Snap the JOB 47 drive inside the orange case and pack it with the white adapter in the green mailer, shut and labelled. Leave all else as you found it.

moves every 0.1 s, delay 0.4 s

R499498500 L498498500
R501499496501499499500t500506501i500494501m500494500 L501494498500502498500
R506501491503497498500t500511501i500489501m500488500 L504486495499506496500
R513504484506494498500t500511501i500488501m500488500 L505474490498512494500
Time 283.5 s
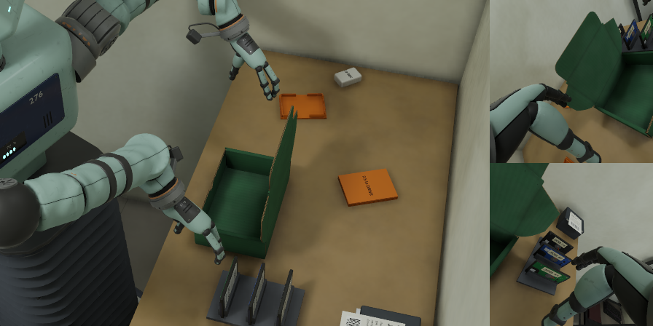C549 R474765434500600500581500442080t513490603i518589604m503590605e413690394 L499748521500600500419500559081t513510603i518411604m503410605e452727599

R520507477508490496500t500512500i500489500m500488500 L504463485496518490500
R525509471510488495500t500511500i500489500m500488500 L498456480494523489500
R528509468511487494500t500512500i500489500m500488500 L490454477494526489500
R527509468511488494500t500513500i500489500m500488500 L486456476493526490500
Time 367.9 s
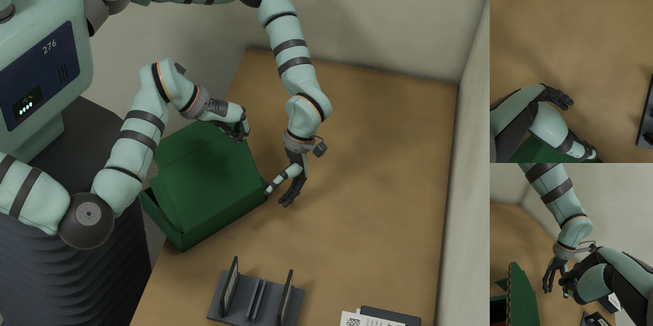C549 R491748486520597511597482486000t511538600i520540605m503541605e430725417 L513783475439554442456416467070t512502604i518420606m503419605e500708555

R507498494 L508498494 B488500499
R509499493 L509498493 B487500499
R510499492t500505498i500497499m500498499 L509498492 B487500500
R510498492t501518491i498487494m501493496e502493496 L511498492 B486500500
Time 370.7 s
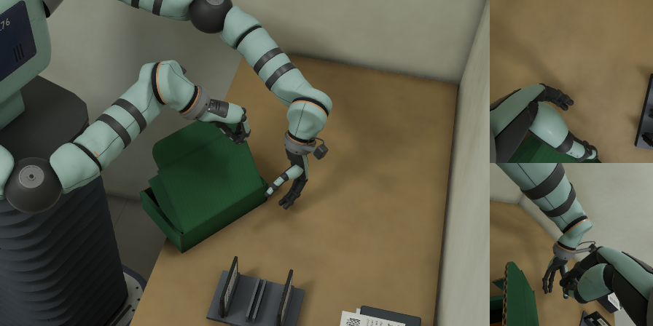C549 R491748486520597511597482486000t508536602i518540604m502543607e409718430 L513783475439554443456416468070t512502604i518420606m503419605e477713541

R485484501500492500500t500493501i500506501m500505500
R476476503499486500500t499486501i500513501m499511500
R467470506498480501500t500484501i500516500m500512500
R461470512497477501500t501489501i500512500m501510499
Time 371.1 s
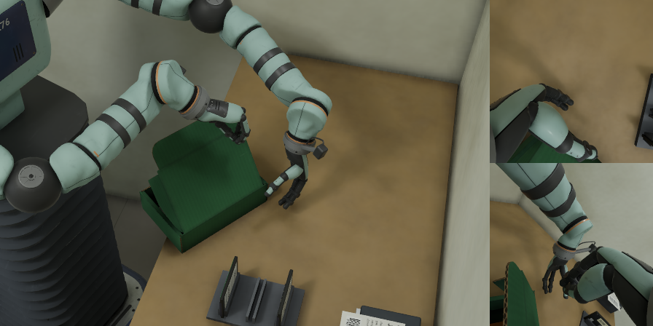C549 R491748486520597511597482487000t508536602i518540604m502543607e409718430 L513783475439554443456416468070t512502604i518420606m503419605e477713541

R458475517495474501500t502495501i500507500
R456488522492473501500
R455502525490474501500t502500500
R458518523488477501500t502501500
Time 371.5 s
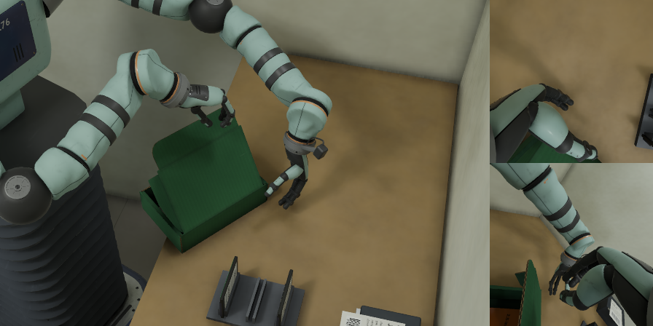C549 R477736489516598513597482516019t508522603i517554605m502554606e406714420 L513783474439554443456416468070t512502604i518420606m503419605e477713541

R464530518487481502500
R469539511488485503500
R474544504488488503500t501500500
R477546498489491503500
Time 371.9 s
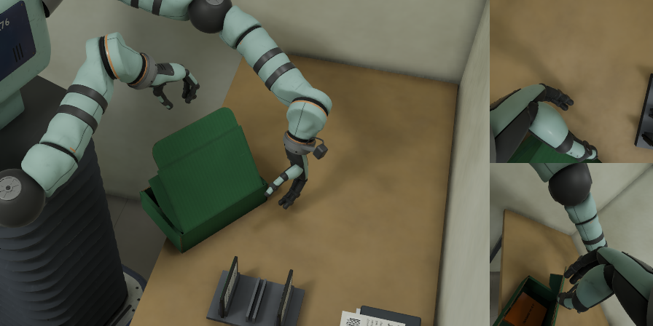C549 R461735498512599505586487549023t510521604i518556605m503557605e406711418 L513783475439554443456416468070t512502604i518420606m503419605e477713541

R480546493490493503500
R483546490490495503500t501501500
R484546487490496503500
R485545485491496503500
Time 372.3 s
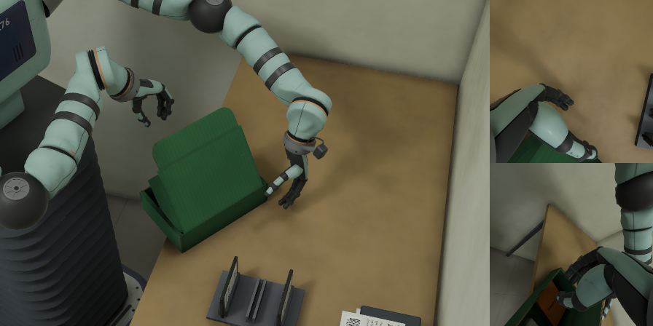C549 R448754501509599488573501568022t511521604i518556605m503557605e405716420 L513783475439554443456416468070t512502604i518420606m503419605e477713541

R488542484492497503500
R492533486493499502500
R495523489496499502500
R500516490498499501500
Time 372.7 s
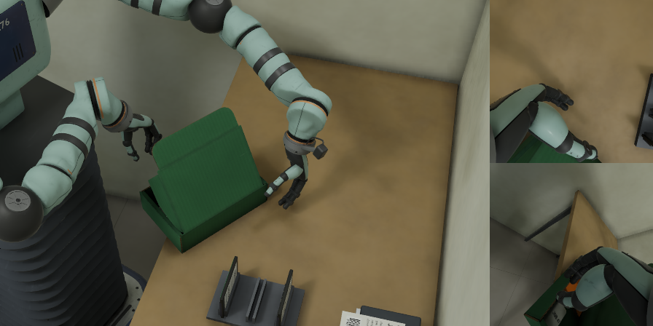C549 R440778495506596473567516573022t512522604i518556605m503557605e401726419 L513783475439554443456416468070t512502604i518420606m503419605e477713541

R504511490
R506507490499499499500
R507504488498497499500
R508501487496496499500
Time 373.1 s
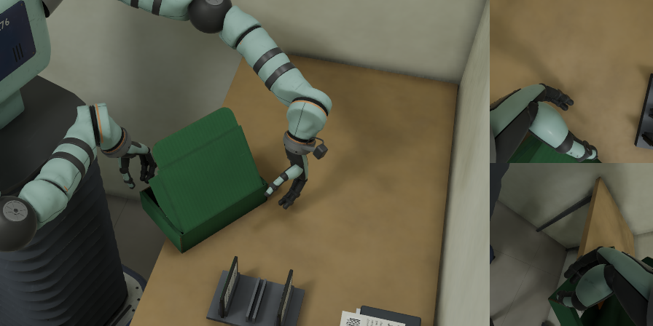C549 R439790489504594466565524572022t512522604i518556605m503557605e398730419 L513783475439554443456416468070t512502604i518420606m503419605e477713541

R509499486495495498500
R510499486495494498500
R511499486494493498500
R511498487494493498500
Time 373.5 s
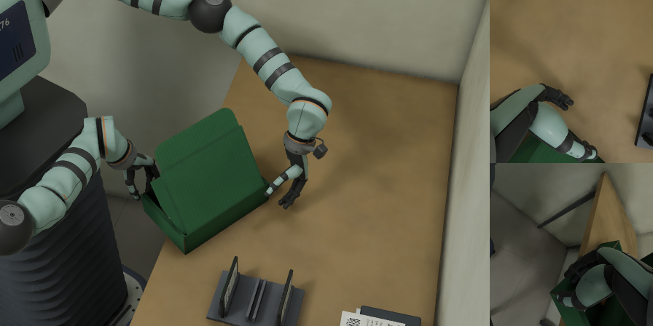C549 R442793485506593464563525574022t512522604i518556605m503557605e397730417 L513783475439554443456416468070t512502604i518420606m503419605e477713541

R512498487495494497500
R512499488495494497500
R512499489495493497500
R513499490495493498500
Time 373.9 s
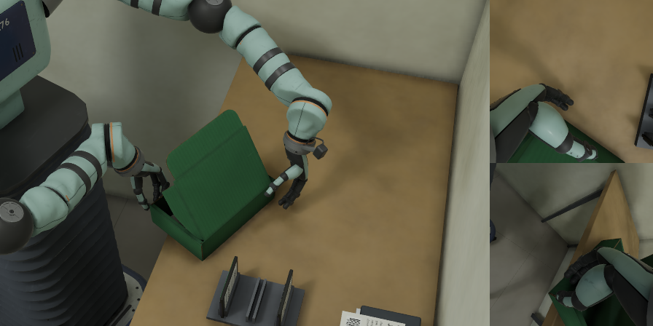C549 R448793478513589456555530578021t512522604i518556605m503556605e398726416 L513783474439554443456416468070t512502604i518420606m503419605e477713541

R514499490495494498500
R514498491495494497500
R514498491495493497500
R513499492496494497500
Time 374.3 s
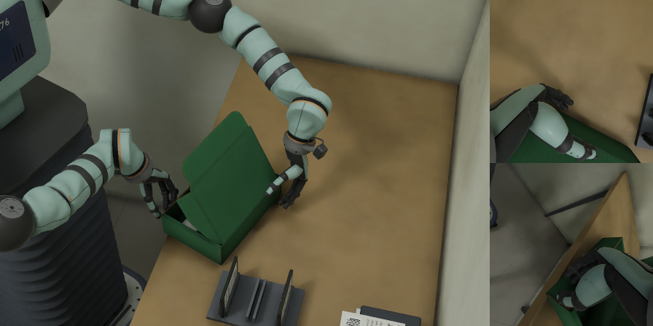C549 R454793473521585451548535580021t512522604i518556605m503556605e400724415 L513783474439554443456416468070t512502604i518420606m503419605e477713541

R510499494497495497500
R505498496
R501498499499499499500m500501500
hold
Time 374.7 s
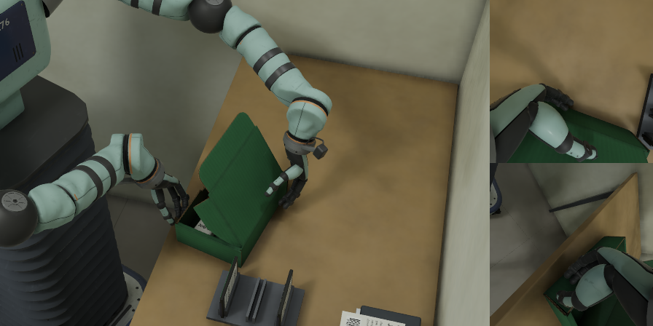C549 R461793469529580448542539582021t512522604i518556605m503556605e401722416 L513783475439554443456416468070t512502604i518420606m503419605e477713541

R499499500500500500500
hold
hold
R492495502 L497498495499501499500
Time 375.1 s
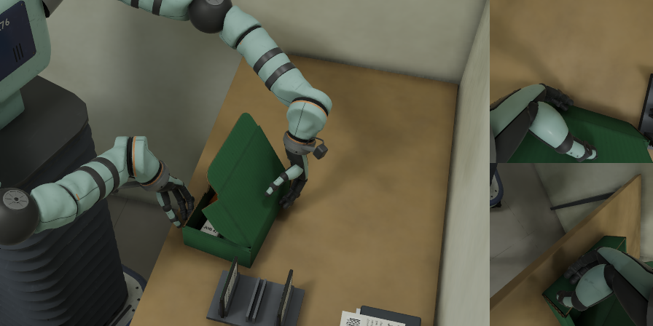C549 R463792468532579447540540583022t512522604i518556605m503557605e401721416 L513783474439554443456416468070t512502604i518420606m503419605e477713541

R487489506501501499500 L495498491498503498500
R490477510505506497500 L494497489498503497500
R496466514509512494500 L494497488498503497500
R502461515512517491500 L494498489498504498500
R507459513513519490500 L495498490498503498500
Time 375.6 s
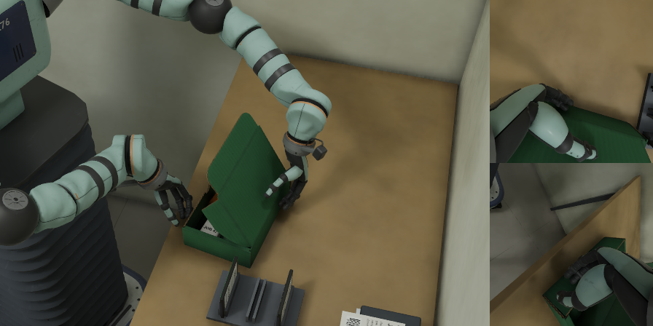C549 R460791469532579447541539583022t512522604i518556605m503557605e401721415 L512783473438554443454416470070t512502604i518420606m503419605e477714540

R509459512514520489500 L496498494
R509461511514520489500
R508463509514520488500
R508465507514520488500
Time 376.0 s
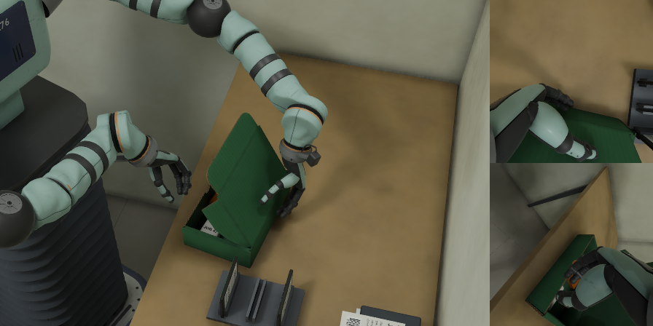C549 R461775476530584454563519575022t512522604i518556605m503557605e401720414 L510783468437555445450417475070t512502604i518420606m503419605e476714537

R508468505514520488500e501508509
R508470504514520487500e501509510
R508472502514520487500
R508474500513520487500
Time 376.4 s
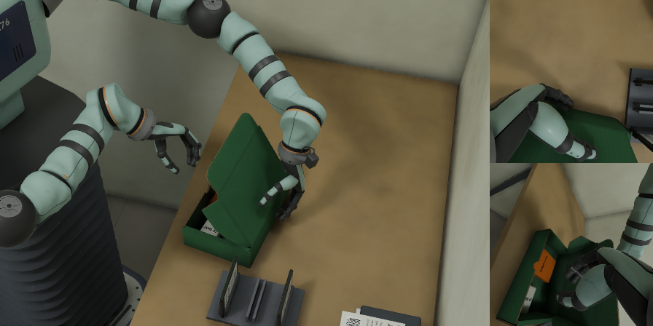C549 R466759480532587463584492553022t512522604i518556605m503557605e401723416 L510783467437555444450417475070t512502604i518420606m503419605e476714538

R508477500513519486500
R508480500514518485500
R509483500514518485500
R510486501514517485500e500511519
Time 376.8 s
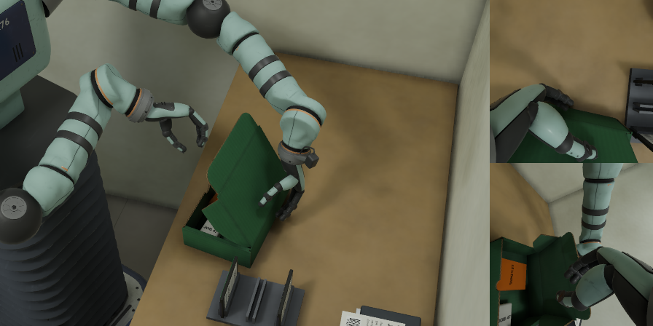C549 R470748481537588471592470525022t512522604i518556605m503557605e401726420 L510783467437555444450417475070t512502604i518420606m503419605e476714537

R513489504515516485500e502508519
R515493506514513485500e503507520
R512502503508508491500e502503511
R508508499
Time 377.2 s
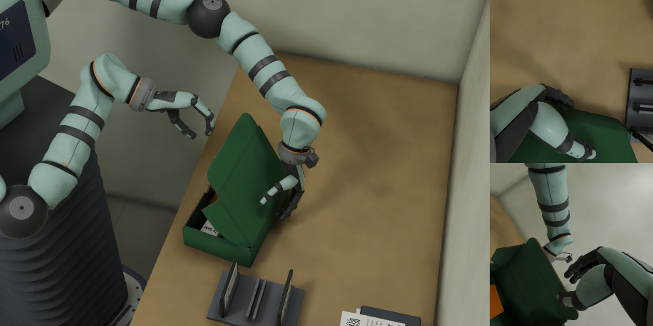C549 R475740482549585478585449491022t512522604i518556605m503557605e400734428 L510783467437555444450417475070t512502604i518420606m503419605e476714537

R503505497500500499500
R499501498
hold
hold
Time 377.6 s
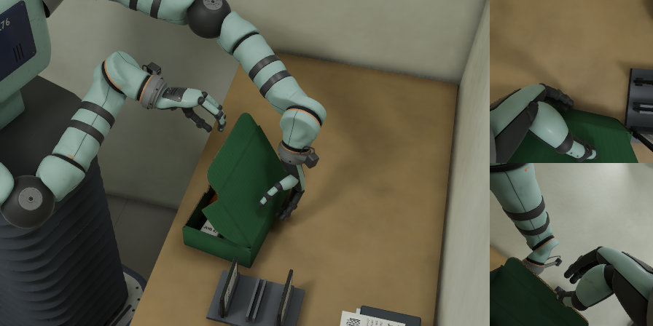C549 R481739483559579482573439468022t512522604i518556605m503557605e401737436 L510783467437555444450417475070t512502604i518420606m503419605e476714538

hold
hold
hold
L498498501
hold
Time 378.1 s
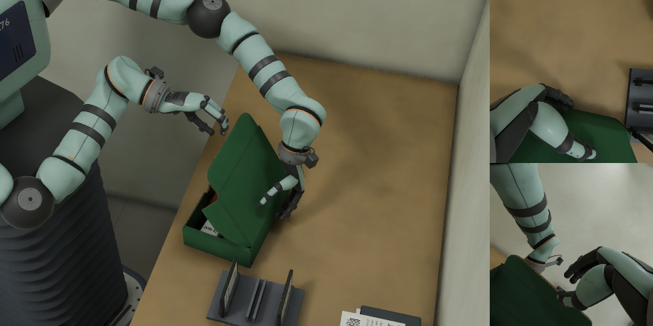C549 R482740483559579482572438469022t512522604i518556605m503557605e401736435 L510783467437555444450417475070t512502604i518420606m503419605e476714537

hold
hold
R502504497 L497498500
R505510495 L496498500
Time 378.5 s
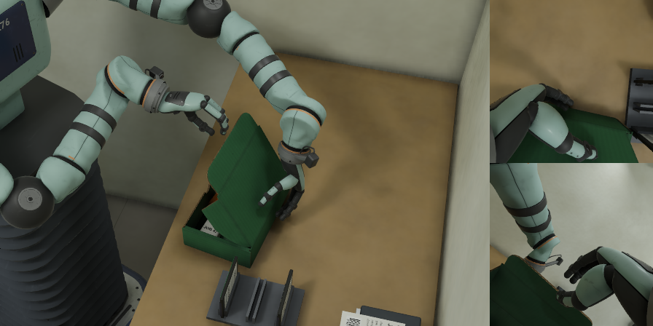C549 R482740483559579482572439469022t512522604i518556605m503557605e401736435 L510783468437555444450417475070t512502604i518420606m503419605e477714538

R507512495 L495499500
R507512495 L495499500
R506511496
R505508497
R502504498
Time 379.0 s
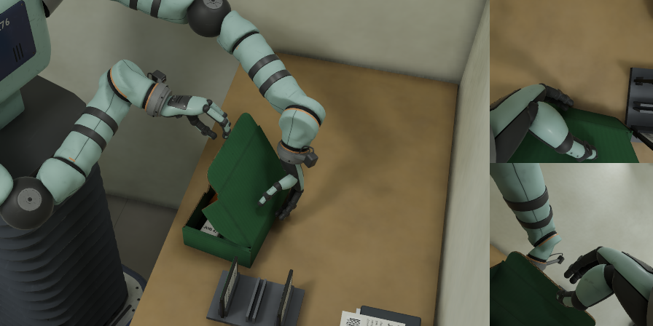C549 R484743481559579482572438469022t512522604i518556605m503557605e401736434 L510783468438555444450417475070t512502604i518420606m503419605e477714539

hold
hold
Rt501501500i500498500m500497500
Rt501504500i500496500m500495500
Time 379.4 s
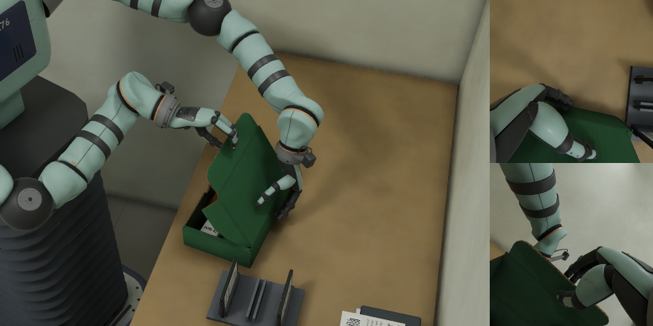C549 R487748480559579482572438469022t512522604i518556605m503557605e401736434 L509783468437555444450417475070t512502604i518420606m503419605e477714539

Ri500496500m500495500
Ri500496500m500495500
Rt500503500i500496500m500495500
Ri500496500m500495500
Rt500503500i500495500m500495500
